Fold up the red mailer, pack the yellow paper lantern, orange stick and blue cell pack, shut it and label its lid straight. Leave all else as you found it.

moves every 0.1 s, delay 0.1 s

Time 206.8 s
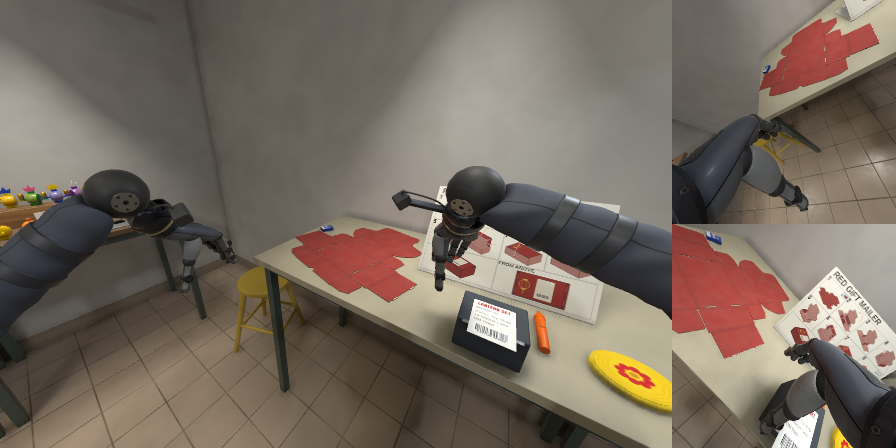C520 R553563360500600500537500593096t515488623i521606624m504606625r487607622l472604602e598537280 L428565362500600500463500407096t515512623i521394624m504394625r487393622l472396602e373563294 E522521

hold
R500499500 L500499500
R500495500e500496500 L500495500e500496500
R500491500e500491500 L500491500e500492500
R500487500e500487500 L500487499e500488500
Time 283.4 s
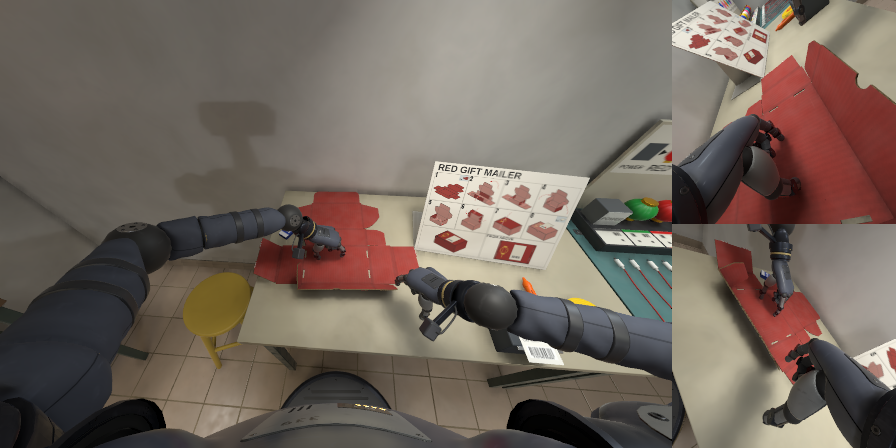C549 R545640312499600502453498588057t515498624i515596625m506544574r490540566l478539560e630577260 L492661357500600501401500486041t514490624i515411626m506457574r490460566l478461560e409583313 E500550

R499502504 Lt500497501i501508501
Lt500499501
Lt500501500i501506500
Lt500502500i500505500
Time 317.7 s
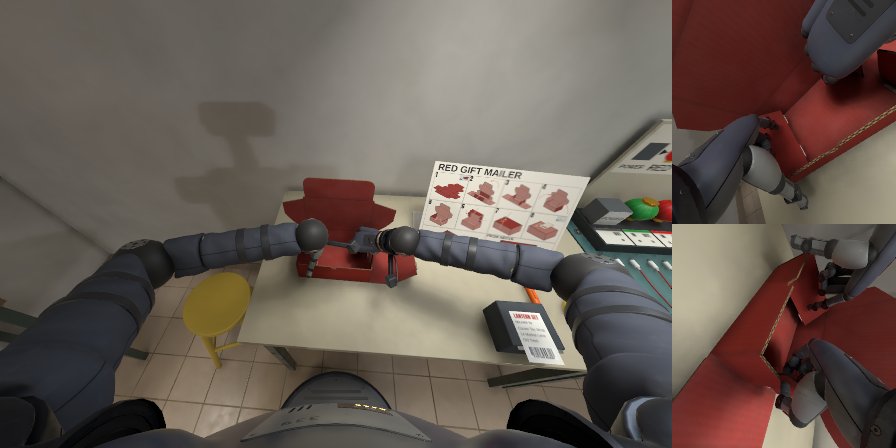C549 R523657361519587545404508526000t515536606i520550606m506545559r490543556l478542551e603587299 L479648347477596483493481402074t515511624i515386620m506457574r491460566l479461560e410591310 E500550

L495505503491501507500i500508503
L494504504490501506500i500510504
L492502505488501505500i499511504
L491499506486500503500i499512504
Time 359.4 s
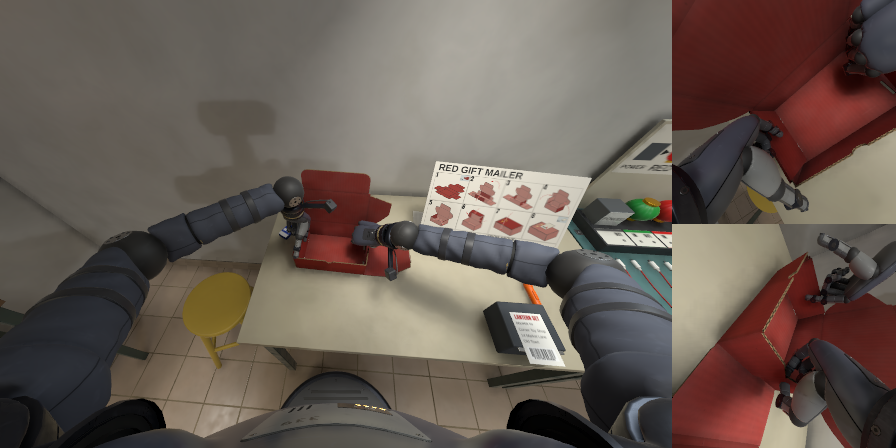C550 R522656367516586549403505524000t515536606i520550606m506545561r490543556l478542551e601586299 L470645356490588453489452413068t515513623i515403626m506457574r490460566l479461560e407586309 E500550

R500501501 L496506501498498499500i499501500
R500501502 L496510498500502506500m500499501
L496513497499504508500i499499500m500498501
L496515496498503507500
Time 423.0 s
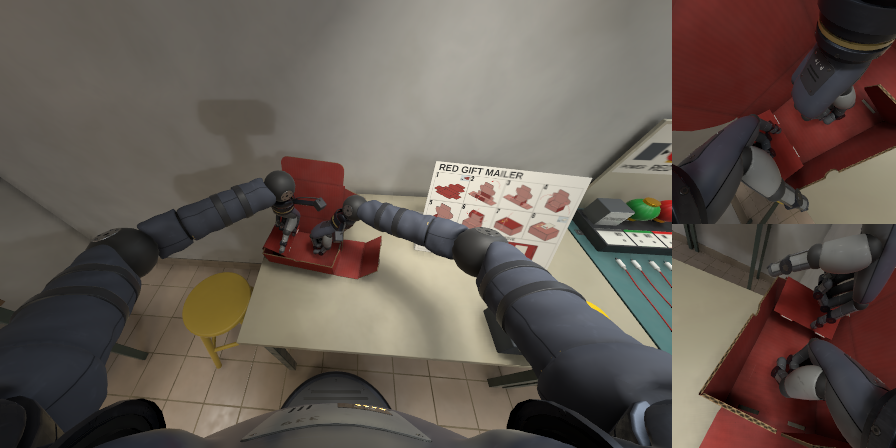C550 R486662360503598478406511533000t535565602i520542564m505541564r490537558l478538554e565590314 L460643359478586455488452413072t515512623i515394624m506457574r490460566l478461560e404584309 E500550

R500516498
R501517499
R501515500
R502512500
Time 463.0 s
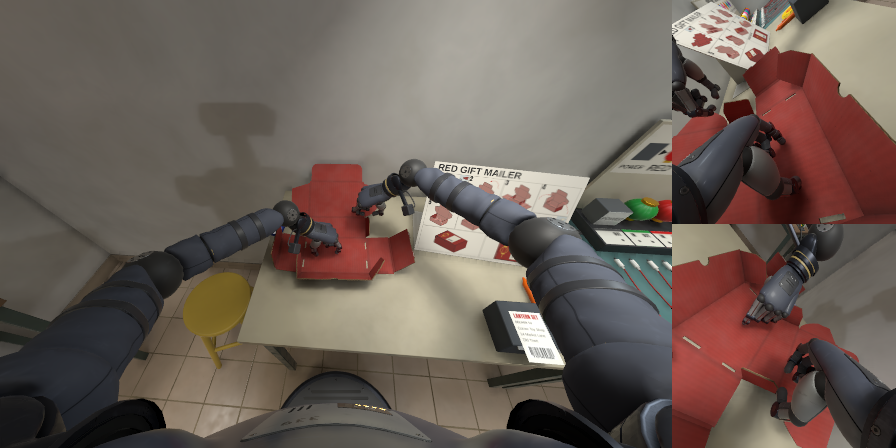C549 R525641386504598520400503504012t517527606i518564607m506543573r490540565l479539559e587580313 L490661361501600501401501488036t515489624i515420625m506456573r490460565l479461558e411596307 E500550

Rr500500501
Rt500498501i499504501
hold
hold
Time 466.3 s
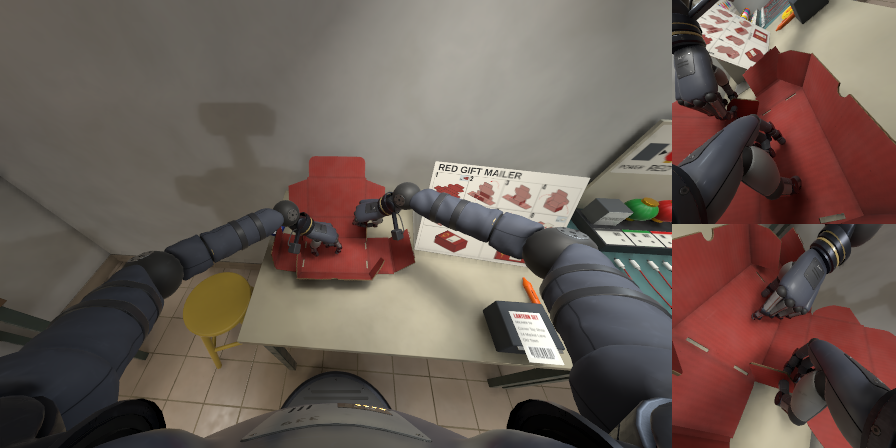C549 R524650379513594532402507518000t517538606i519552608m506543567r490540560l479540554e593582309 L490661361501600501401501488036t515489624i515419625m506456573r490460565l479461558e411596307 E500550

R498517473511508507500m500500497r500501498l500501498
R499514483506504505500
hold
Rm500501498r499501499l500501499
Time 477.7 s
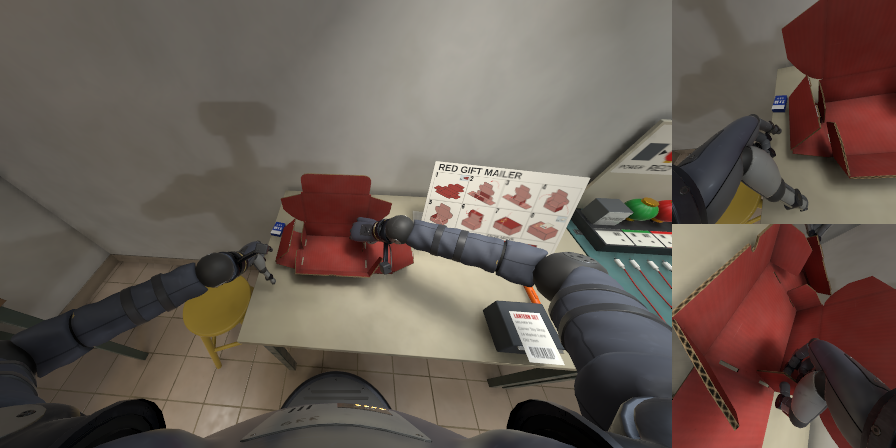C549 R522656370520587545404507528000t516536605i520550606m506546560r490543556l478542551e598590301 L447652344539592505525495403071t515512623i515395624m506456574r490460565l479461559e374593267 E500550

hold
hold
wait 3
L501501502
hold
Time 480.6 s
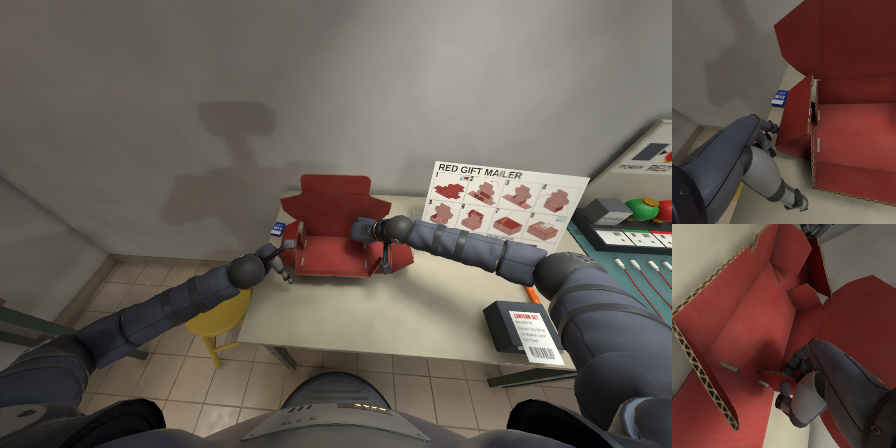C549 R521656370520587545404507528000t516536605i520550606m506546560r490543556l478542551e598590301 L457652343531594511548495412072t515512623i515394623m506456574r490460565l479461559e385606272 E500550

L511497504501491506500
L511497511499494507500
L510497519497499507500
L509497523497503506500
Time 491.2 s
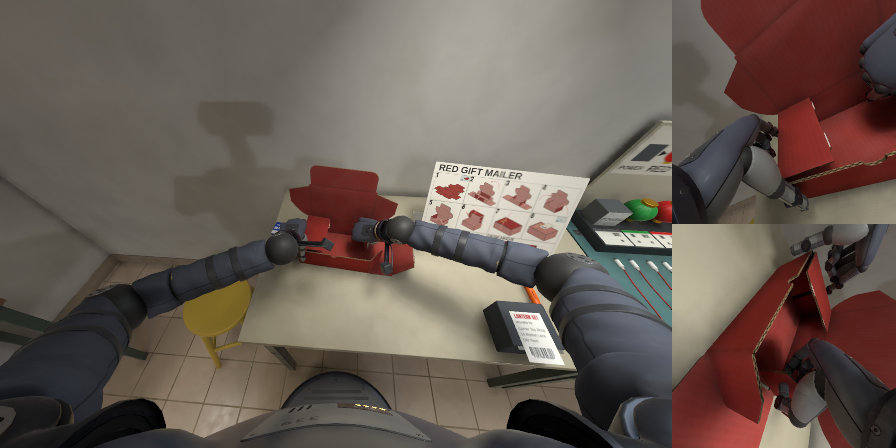C549 R523657371521587544405508529000t516534607i520549606m506546560r490543556l478542551e599590301 L472646362502598521502521402069t515512623i511400625m506456574r490460565l479461559e398602293 E500550

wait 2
Li519508503
Li519509503
L512504501498504499500
L507503504498499498500
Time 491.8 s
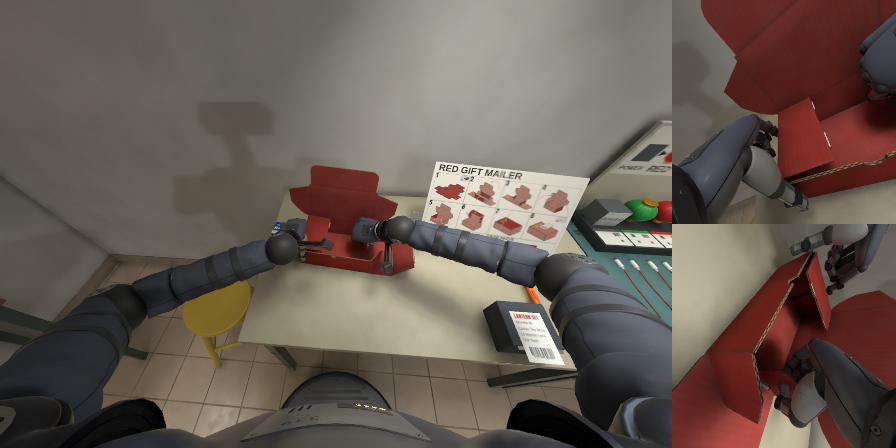C549 R523657371521587544405508529000t516534607i520549606m506546560r490543556l478542551e599590301 L472646362502598521502521402069t515512623i512400625m506456574r490460565l479461559e398602293 E500550

L504500505502497498500
L506497502510500499500
L511497499512504500500i510504501
L515500499508507500500i508502500
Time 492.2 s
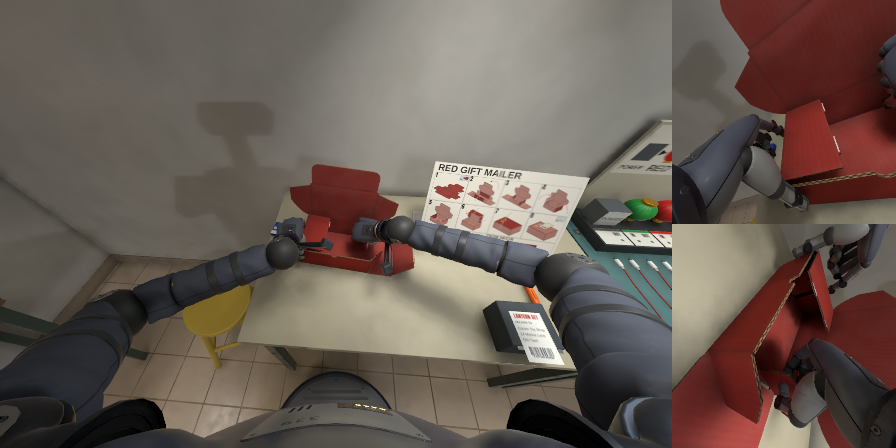C549 R523657371521587544405508529000t516534607i520549605m506546560r490543556l478542551e599590301 L470644363502595530510530405066t515513623i523407627m506456574r490460565l479461559e398604291 E500550

R498522497 L518504500501509500500i506502500
L521506501495511499500t500499500i506501500
L522508502491512499500i507502500
R499519497 L521509503488512501500i508503501
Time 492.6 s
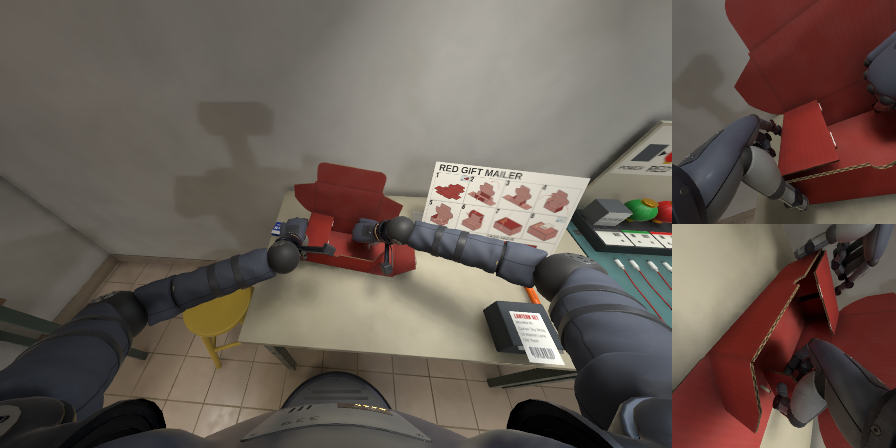C549 R524658370522587543405509530000t519533608i520549605m506546562r490543556l478542551e599590301 L473644363504595531503531405068t515512623i520403626m506456574r490460565l479461559e399605290 E500550

R498515497 L517508501489510502500i507505501
R497513497 L513505499493507500500
R496511497 Li506506501
R497511498 Li505505501
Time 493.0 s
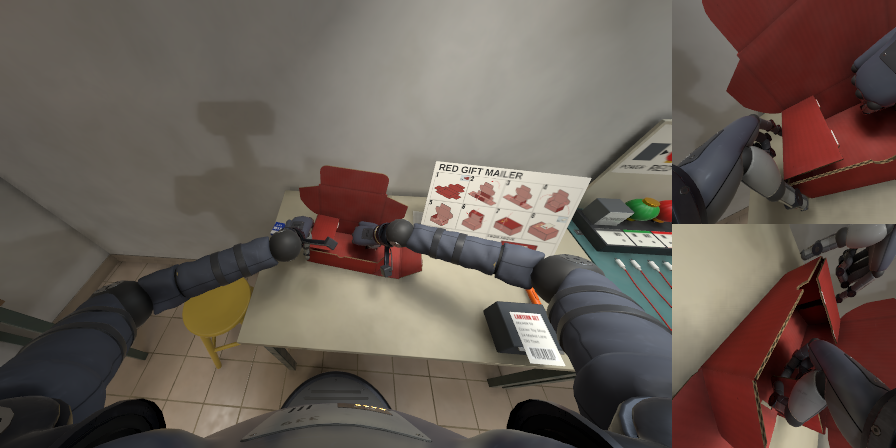C549 R524661369522588542405510529000t524533608i520548606m506547563r490543556l478542551e598591300 L476646363504598520495520402067t515512623i520403626m506456574r490460565l479461559e400602293 E500550

R498512499 L506503498499504500500i504504501
hold
Li503505501
R498512499
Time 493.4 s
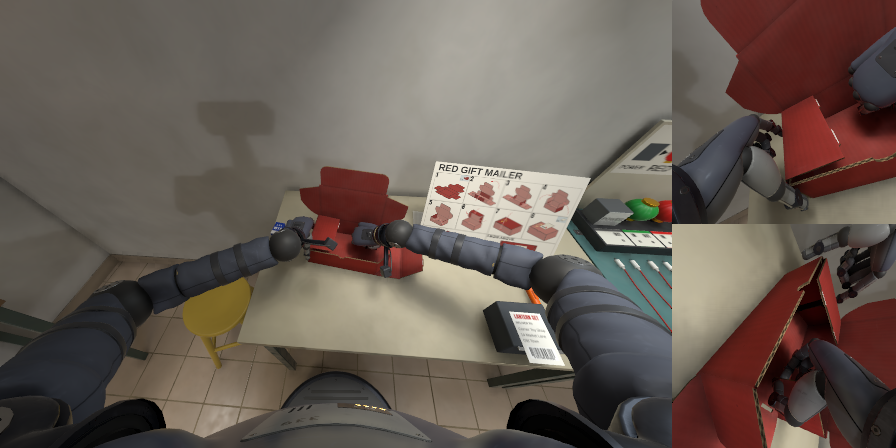C549 R524662369522588542405510529000t525533608i520548606m506547563r490543556l478542551e598591300 L476647363504598520494520402067t515512623i519404626m506456574r490460565l479461559e400602294 E500550

Li503505501
Li502505501
R499512498 Li502505501
Li501504501
hold
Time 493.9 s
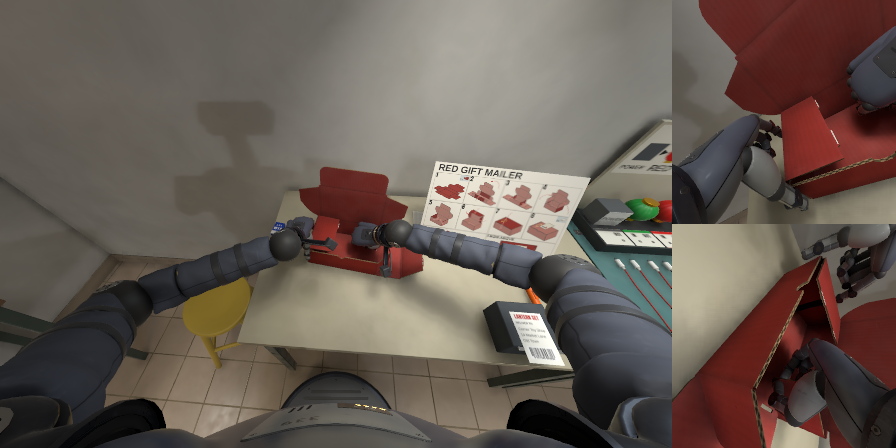C549 R523662369522588542405510529000t525533608i520548606m506548563r490543556l478542551e597591300 L476647363504598520494520402066t515512623i517405626m506456574r490460565l479461559e400602294 E500550

Li502504501
Li502504501
hold
hold
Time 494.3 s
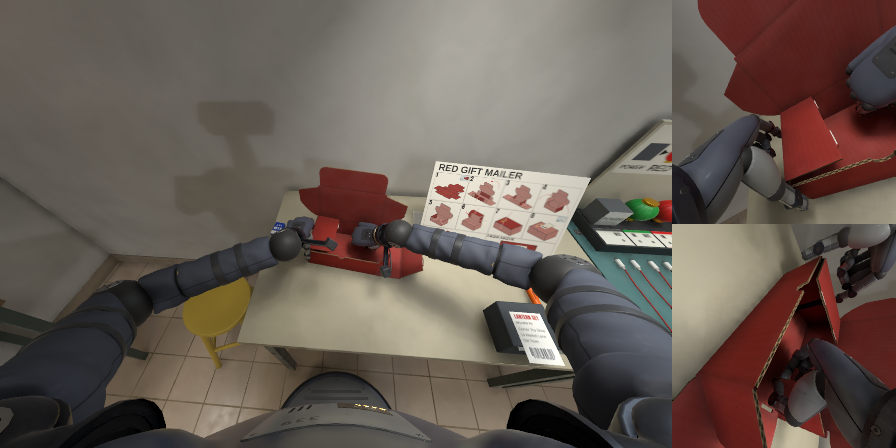C549 R523662369522588542405510529000t525533608i520548606m506548563r490543556l478542551e597591300 L476647363504598519493520402066t515512623i516405626m506456574r490460565l479461559e400602294 E500550

Li503503501
hold
Li503502501
hold
Li503502500
Li504501500
Li504500500
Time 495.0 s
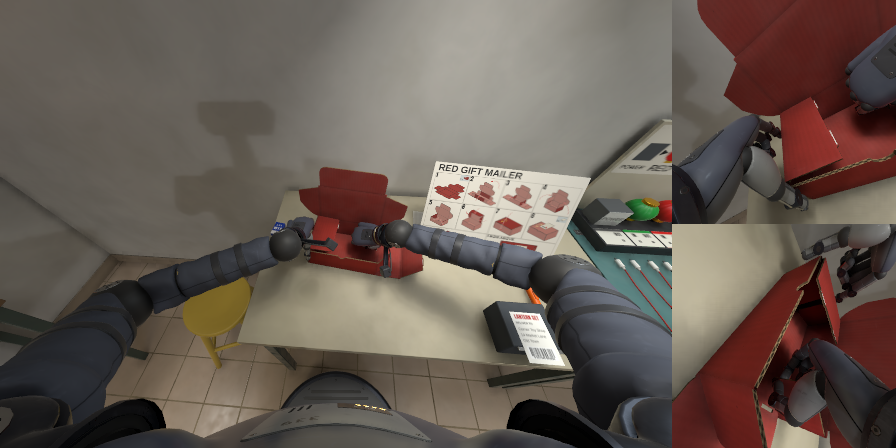C549 R523662369522588542405510529000t525533608i520548606m506548563r490543556l478542551e597591300 L476647363504598519493520402066t515512623i515405626m506456574r490460565l479461559e400602294 E500550

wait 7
Li504501501
hold
hold
hold
hold
Li504500500
hold
Li504499500
hold
L503501500499498500500
L502500501498493500500e508501505
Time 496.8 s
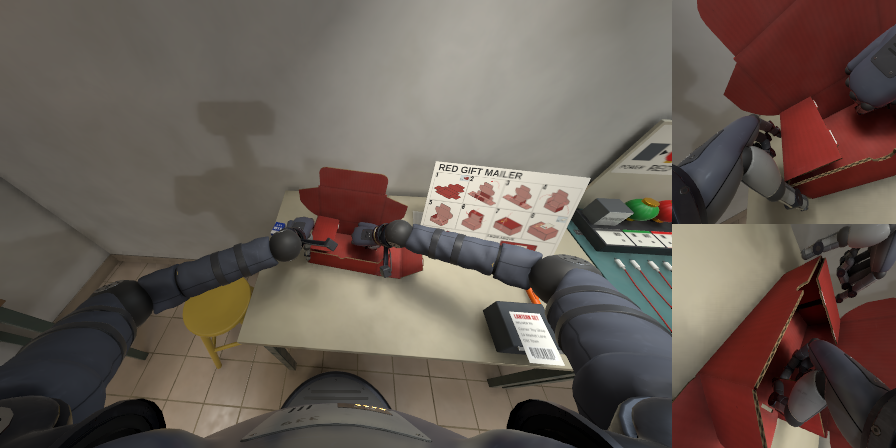C549 R523662369522588542405510529000t525533608i520548606m506548563r490543556l478542551e597591300 L476647363504598519494519402067t515512623i516403626m506456574r490460565l479461559e400602294 E500550

L502501502497488499500
L501501502498486498500i502500500
L500501502499489498500
L499502502499494499500i498497500
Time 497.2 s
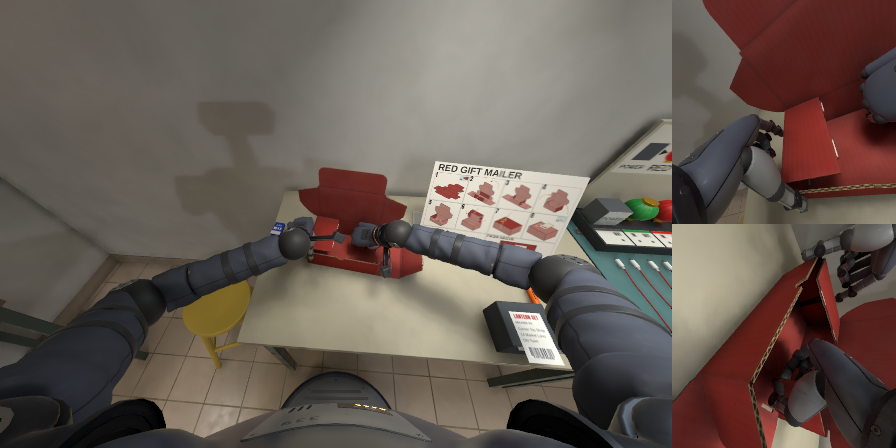C549 R523662369522588542405510529000t525533608i520548606m506548563r490543556l478542551e597591300 L476646363503598517511517402068t514513622i519403626m506456574r490460565l479461559e404604295 E500550

Li497493498
R498512499 L499502502i497492498
Lt502498501
Lt503498501i499497499
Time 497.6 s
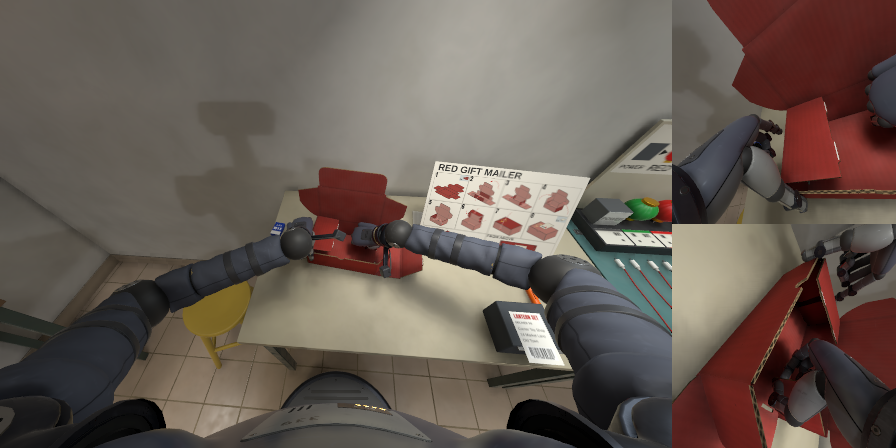C549 R523662369522588542405510529000t525533608i520548606m506548563r490543556l478542551e597591300 L476647363503599517514516402072t514513622i516396624m506456574r490460565l479461559e405605295 E500550

hold
Lt503497501
hold
L501502502t502496500
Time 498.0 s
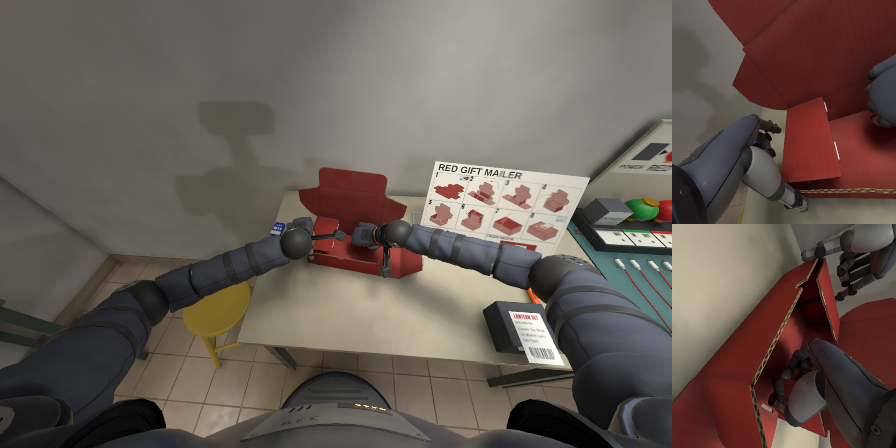C549 R523662369522588542405510529000t525533608i520548606m506548563r490543556l478542551e597591300 L476647363503599517514516402072t515513623i515394624m506456574r490460565l479461559e405605295 E500550

Lt502496500
hold
Lt502497501
Lt502497501
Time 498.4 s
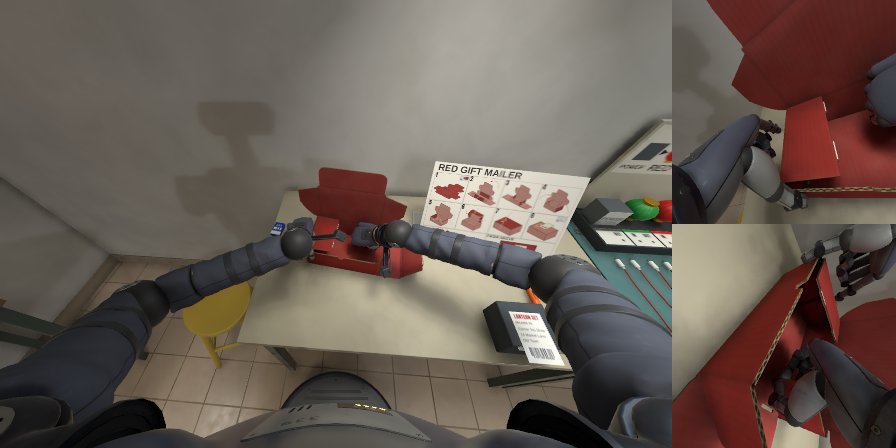C549 R523662369522588542405510529000t525533608i520548606m506548563r490543556l478542551e597591300 L476647363503599517514516402070t516510622i515394624m506456574r490460565l479461559e405605295 E500550

hold
hold
hold
Lt501497501
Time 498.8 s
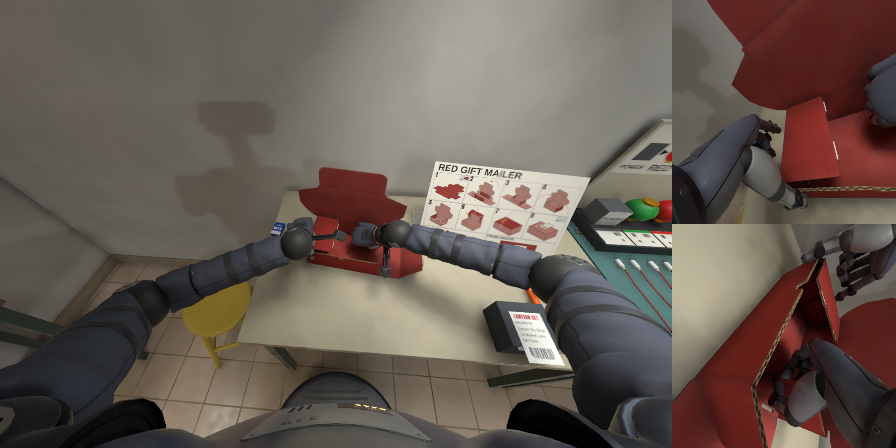C549 R523662369522588542405510529000t525533608i520548606m506548563r490543556l478542551e597591300 L476647363503599517514516402069t516510623i515394624m506456574r490460565l479461559e405605295 E500550

hold
hold
Lt501498501
Lt501498500
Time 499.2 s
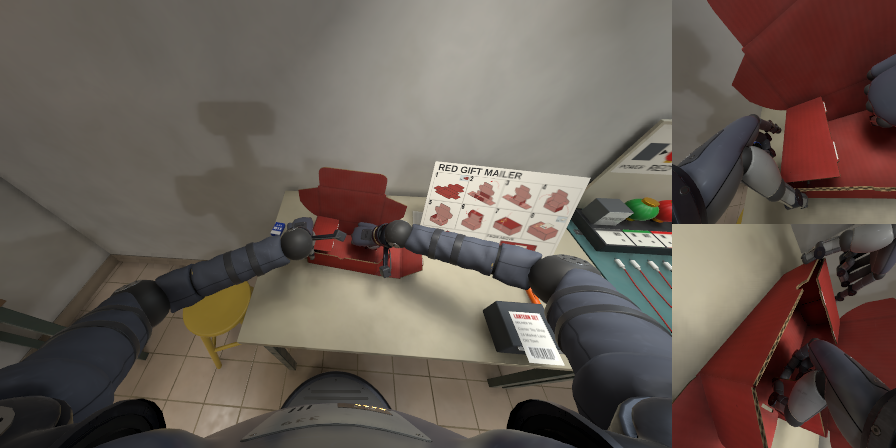C549 R523662369522588542405510529000t525533608i520548606m506548563r490543556l478542551e597591300 L476647363503599517514516402070t516510623i515394624m506456574r490460565l479461559e405605295 E500550

hold
Lt501498500
Lt501497501
hold
L499501502
hold
hold
Lt500498500
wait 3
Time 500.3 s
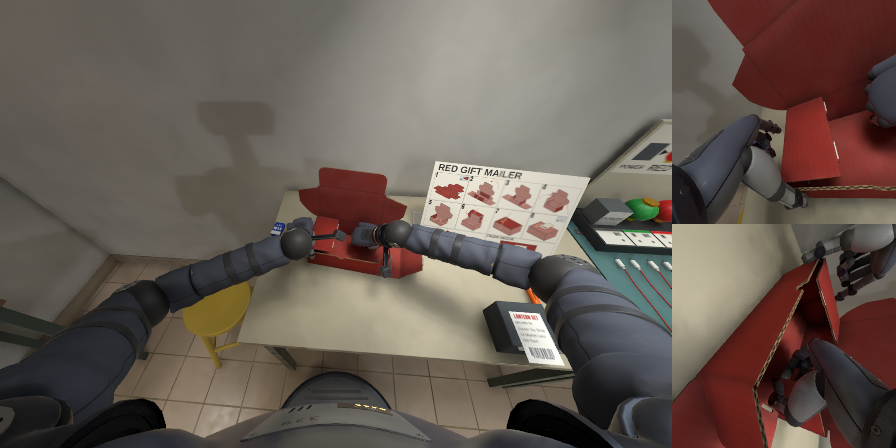C549 R523662369522588542405510529000t525533608i520548606m506548563r490543556l478542551e597591300 L476647363503599517514516402069t516509623i515394624m506456574r490460565l479461559e405605295 E500550

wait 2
L499499500505501501500
L499496498511501501500t499498501
L498495496513502501500
L498496497512502502500e492501493
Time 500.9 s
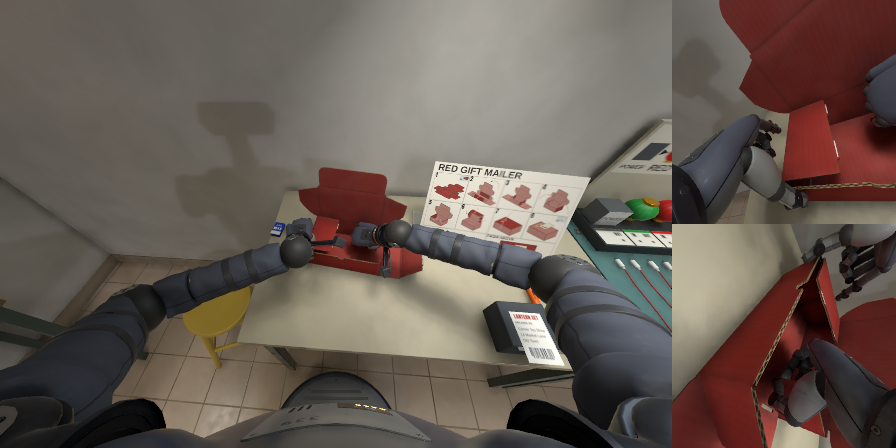C549 R523662369522588542405510529000t525533608i520548606m506548563r490543556l478542551e597591300 L476645362502596527513527405069t516509623i515394624m506456574r490460565l479461559e404606293 E500550

L503498499507505501500
L509501501503509500500t500499500
L512502502501510500500
L512502503500510500500
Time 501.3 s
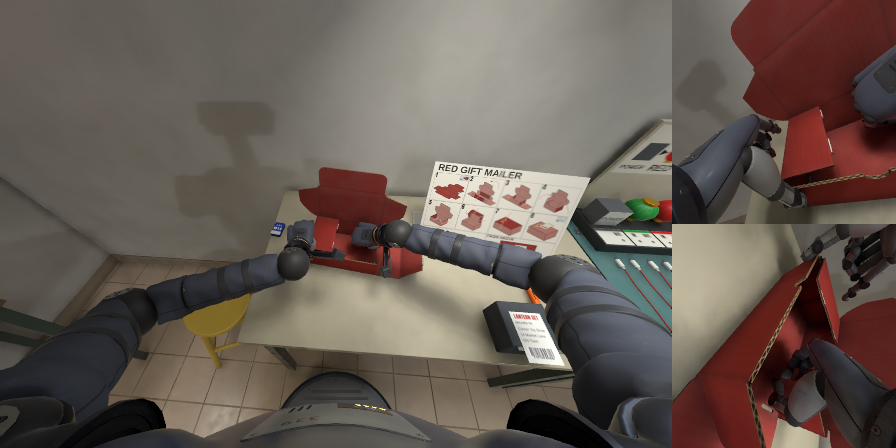C549 R523662369522588542405510529000t525533608i520548606m506548563r490543556l478542551e597591300 L478644361504593537503536407069t514509623i515394624m506456574r490460565l479461559e401606292 E500550

L513504504497511500500
L513507506492510500500
L510508507488507502500t502499500
L505508507487503503500
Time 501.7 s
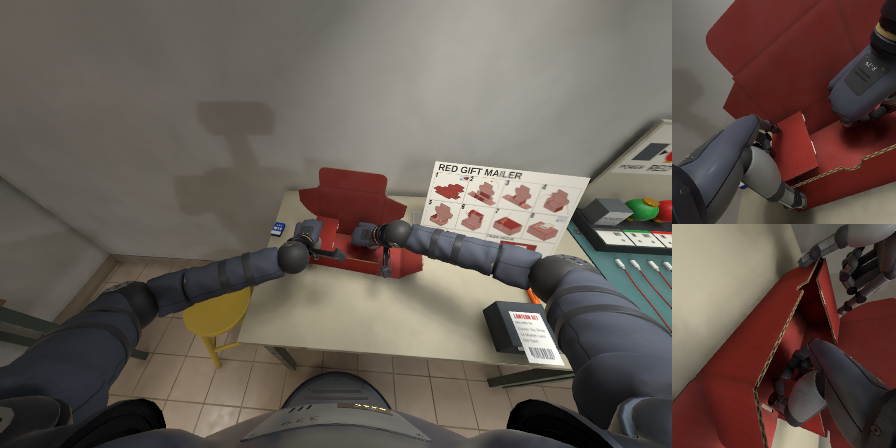C549 R523662369522588542405510529000t525533608i520548606m506548563r490543556l478542551e597591300 L484646362508596528489529405069t514509623i515394624m506456574r490460565l479461559e401603294 E500550

L503507504488501505500t503499500e509490516
L503505501489501506500t503498501
L502504501489500507500
L501504501489500507500i501503501
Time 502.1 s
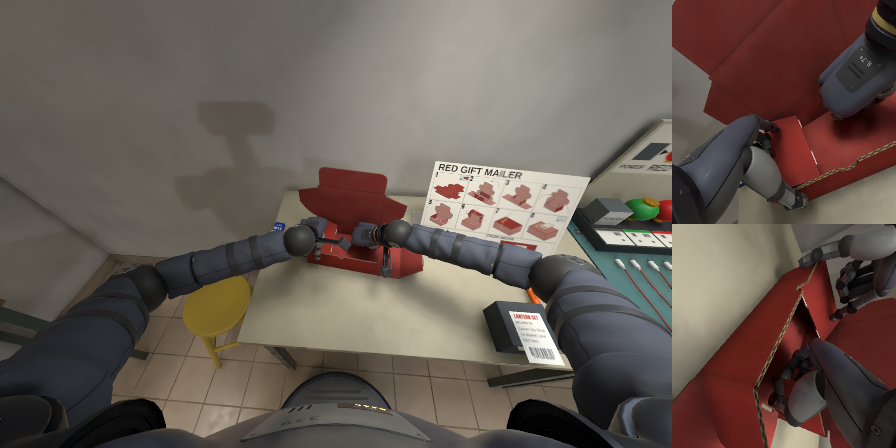C549 R523662369522588542405510529000t525533608i520548606m506548563r490543556l478542551e597591300 L485647362501599512485512402071t516510623i515392623m506456574r490460565l479461559e405599301 E500550

L501504501490501507500
L501504501492502508500t501499500i501504502
L500504501492502508500i500504502
L501505501492502507500
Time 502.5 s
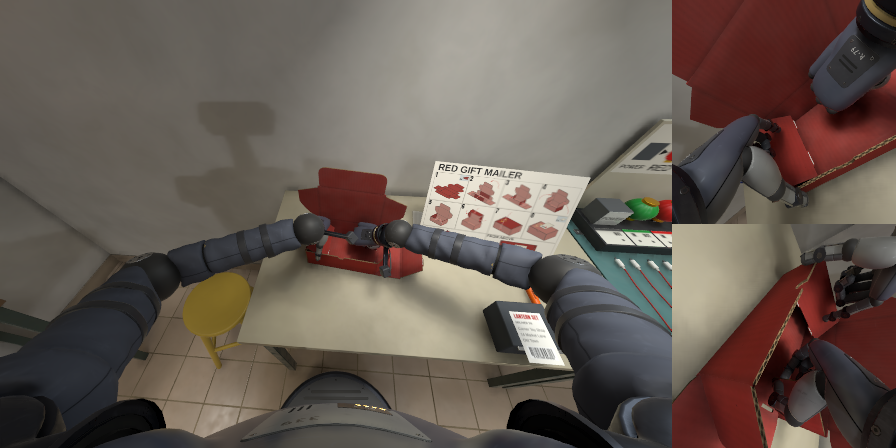C549 R523662369522588542405510529000t525533608i520548606m506548563r490543556l478542551e597591300 L485648361489599500482498402069t517509623i516393623m506456574r490460565l479461559e410597305 E500550

L501504501493502507500t499499500i499505502
L501504500493502507500i499503501
L500504501492502507500
L500504501492502507500t499500500i499501500
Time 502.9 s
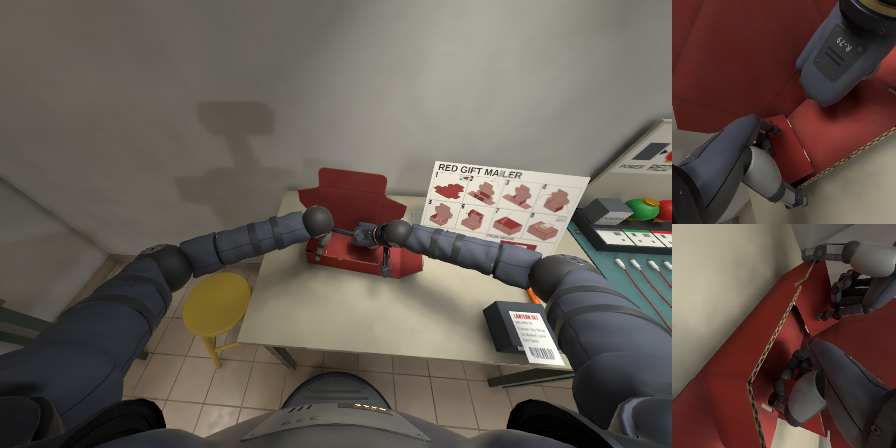C549 R523662369522588542405510529000t525533608i520548606m506548563r490543556l478542551e597591300 L486649360479597490480486403067t516508623i515396624m506456574r490460565l479461559e415595309 E500550

L498504502493501507500t499501500
L497503503493501507500t499502500
L496502503493501507500t499502499i500498499
R499512499 L495503503493501507500t499502499
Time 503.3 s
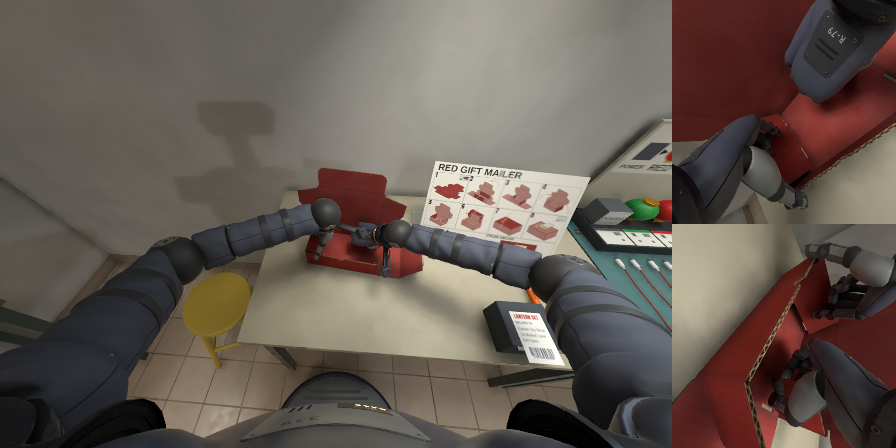C549 R523662369522588542405510529000t525533608i520548606m506548563r490543556l478542551e597591300 L485649360468593480480473406068t516511623i515398625m506456574r490460565l479461559e421593312 E500550

L494502504490502507500t499501500i499496499
L494498506488502506500
L495495506488499501500t500500501i500494498
L495493506488496496500
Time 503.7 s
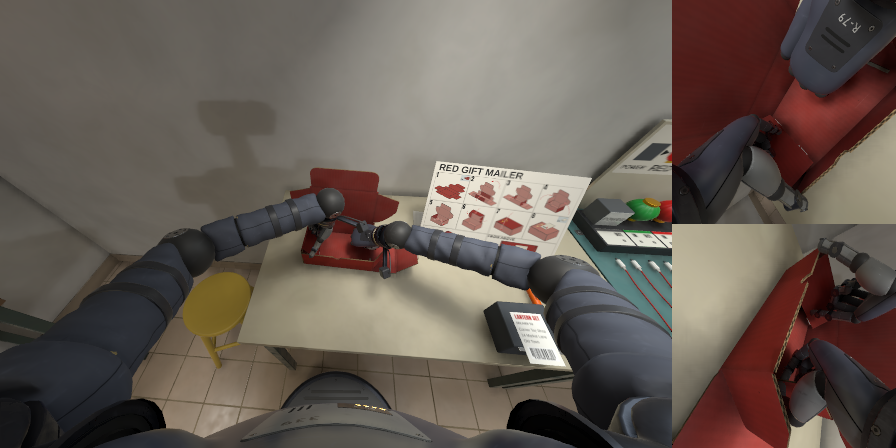C549 R523663369522588542405510529000t521534608i520548605m506546563r490544557l478542551e597592300 L482649360459585468481457412071t514512623i515395624m506456574r490460565l479461559e427590314 E500550

L495492505491494491500
L495492504495492487500
L495494502496491485500i499500500e480502494
L496494502497491484500e480503493
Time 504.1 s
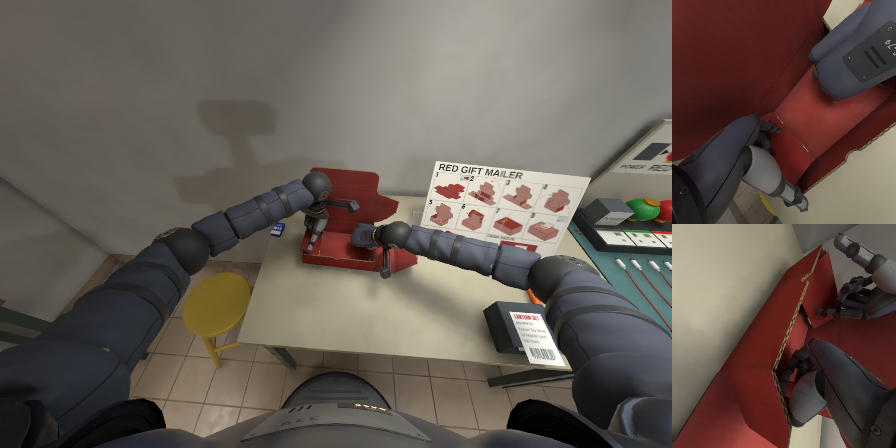C549 R523663369522588542405510528000t521534608i520548605m506546563r490544557l478542551e597592300 L481645361477586454482450415073t515512623i516393623m506456574r490460565l479461559e424589314 E500550

L497496503497491485500i499501500e482505492
L497498502497492487500
L498500501498495493500
L500501501499498498500i499501500
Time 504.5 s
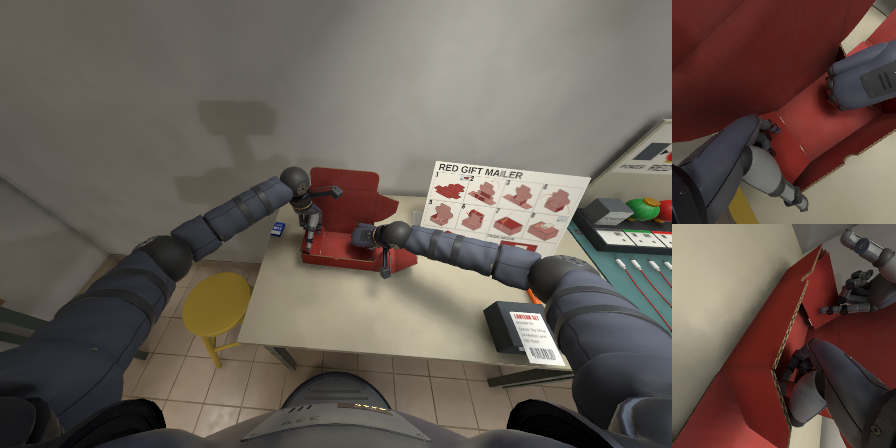C549 R523663369522588542405510528000t521534608i520547605m506546563r490544557l478542551e597592300 L480643361501586449482450415072t515512623i515394623m506456574r490460565l479461559e416591311 E500550

Li500501500
hold
Rt501524484i503487491 L500501501
hold
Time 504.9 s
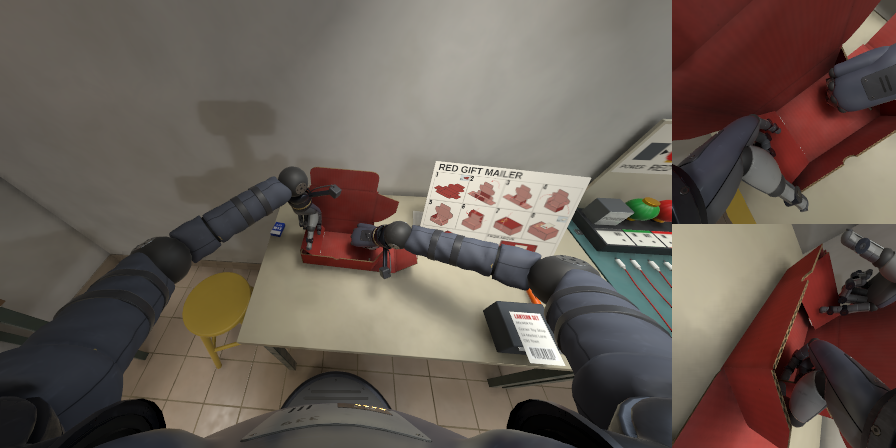C549 R523663369522588542405510528000t521534608i520547605m506546563r490544557l478542551e597592300 L480643361502586449482450415072t515512623i515395623m506456574r490460565l479461559e416591311 E500550

L499501500
L499500499
hold
hold
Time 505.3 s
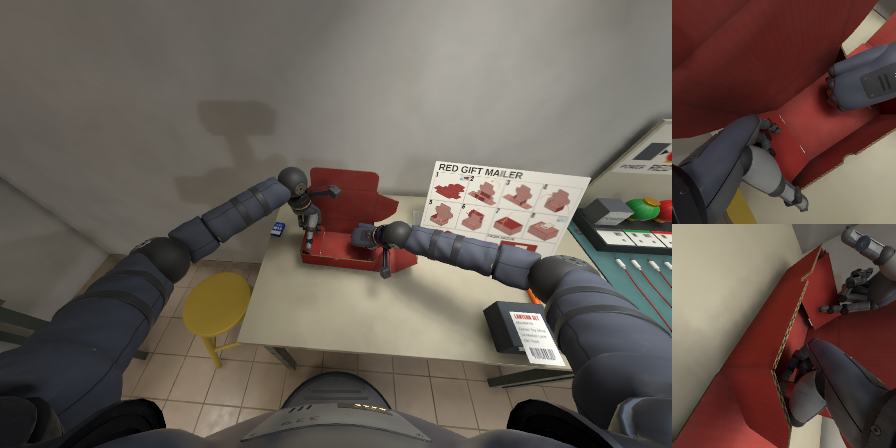C549 R523663369522588542405510528000t521534608i520547605m506546563r490544557l478542551e597592300 L480643361501586449482450415072t515512623i515394623m506456574r490460565l479461559e415591310 E500550

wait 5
Li500502501
Li500501501
Li500500501
hold
hold
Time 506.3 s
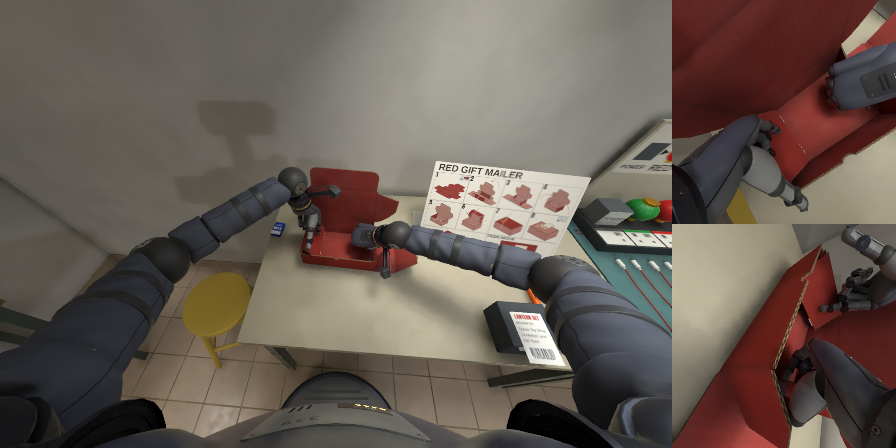C549 R523663369522588542405510528000t521534608i520547605m506546563r490544557l478542551e597592300 L480643361501586449482450415072t515512623i515395624m506456574r490460565l479461559e415591310 E500550

hold
L498501501500496497500
L496501500499493495500
L494501500499491494500
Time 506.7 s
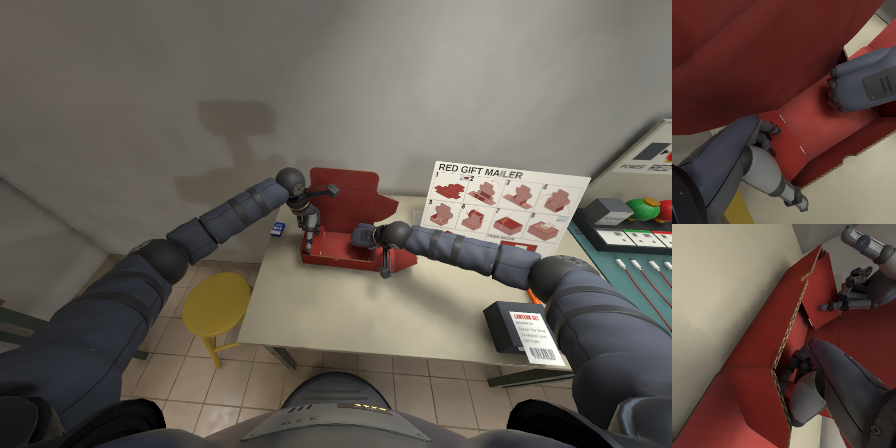C549 R522663369521588542405510528000t521534608i520547605m506546563r490544557l478542551e597592300 L479643361506586449484450415071t515512623i516397625m506456574r490460565l479461559e414592310 E500550

L493501500499491494500i499497499
L494503500499495496500
L494504501499498498500i498497499
Rt502525484i503488491 L495506500499499501500i497497499
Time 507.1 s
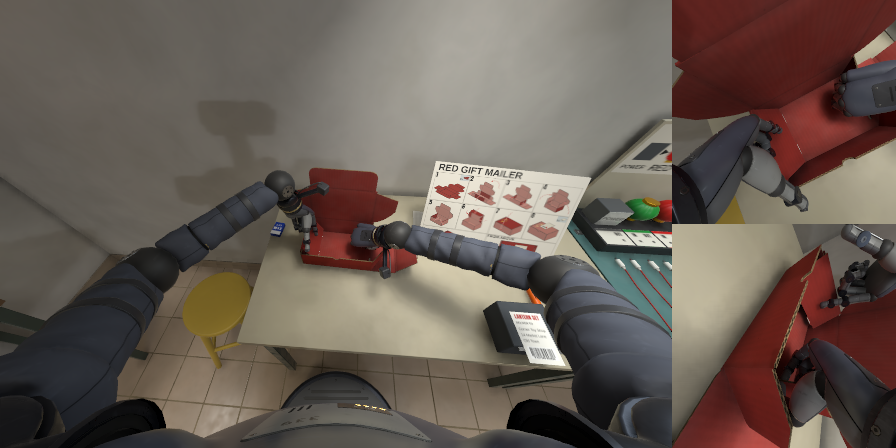C549 R523663369522588542405510528000t521534608i520547605m506546563r490544557l478542551e597592300 L478643360517584449488451414071t515512623i517395624m506456574r490460565l479461559e410594307 E500550

R501508500 L496508500500501504500
L496510500500503507500i495498499
L496510500499503509500i495498499
L496509500499502507500
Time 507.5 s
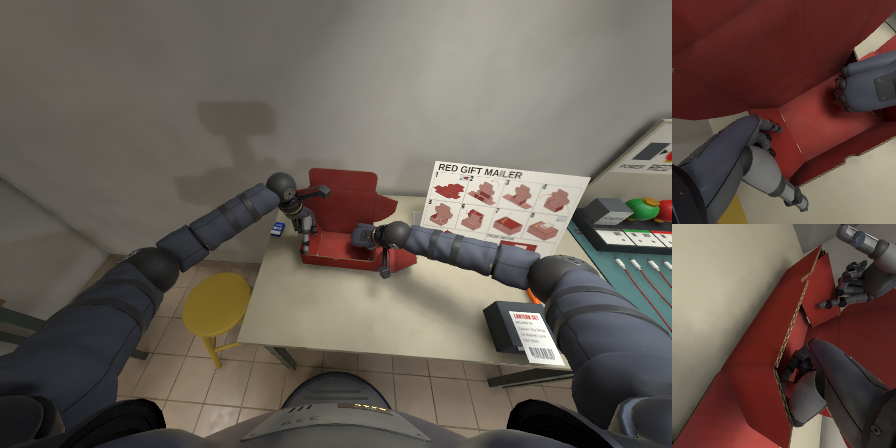C549 R522663369522588543405510528000t521534608i520547605m506546563r490544557l478542551e596592300 L477644360511586450487451414072t515512623i519394624m506456574r490460565l479461559e410594307 E500550

R500508500 L494507501
Li494499499m500500501
L494506501498498502500
Li493499499
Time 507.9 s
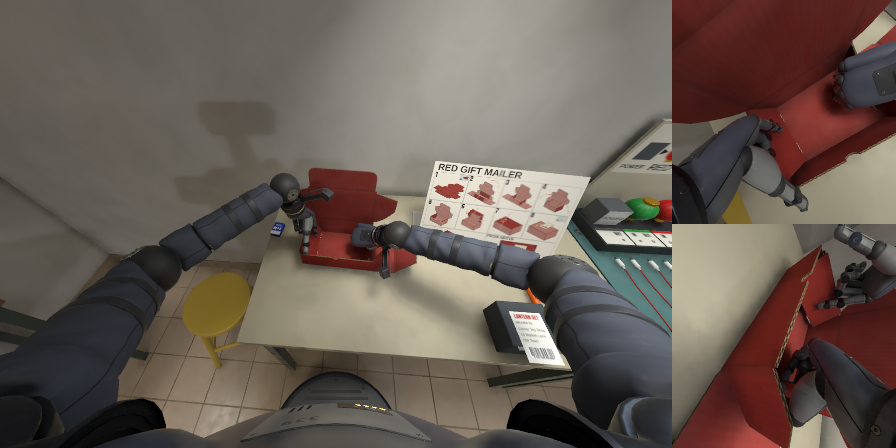C549 R522663369522588543405510528000t521534608i520547605m506546563r490544557l478542551e596592300 L477645360508587451486452413072t515512623i519394624m506456574r490460565l479461559e411594307 E500550

L495504501498497501500
L497498502497494495500i492500499
L499491504496491489500i491500499
R502508500 L499491504497491488500i491501499
L497495502498492489500i494501499
